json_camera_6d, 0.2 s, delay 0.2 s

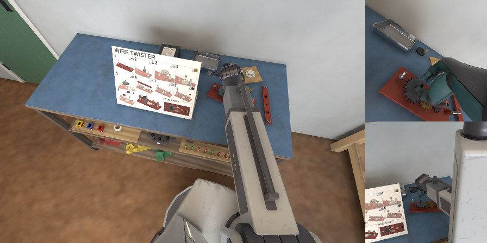R 229 -190 919, 0 46 89, 48 -78 40, 24, tips 15 28 122, 24 67 123, 7 67 123, -9 32 79, -18 32 70. Base. Head 34 63. Camera 1663, 0 -45 -89
{"arm": {"position": [0.229, -0.190, 0.919], "rotation": [-0.878, -0.426, 0.221, 0.479, -0.780, 0.403], "gripper": 0.024, "thumb": [0.015, 0.028, 0.122], "index": [0.024, 0.067, 0.123], "middle": [0.007, 0.067, 0.123], "ring": [-0.009, 0.032, 0.079], "little": [-0.018, 0.032, 0.070]}, "base": [0.000, 0.000, 0.000], "head": [0.602, 1.100]}

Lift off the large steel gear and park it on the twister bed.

{"arm": {"position": [0.230, -0.178, 0.940], "rotation": [-0.877, -0.426, 0.221, 0.480, -0.779, 0.403], "gripper": 0.019, "thumb": [0.015, 0.031, 0.122], "index": [0.024, 0.063, 0.123], "middle": [0.007, 0.063, 0.123], "ring": [-0.009, 0.032, 0.078], "little": [-0.018, 0.033, 0.071]}, "base": [0.000, 0.000, 0.000], "head": [0.601, 1.100]}
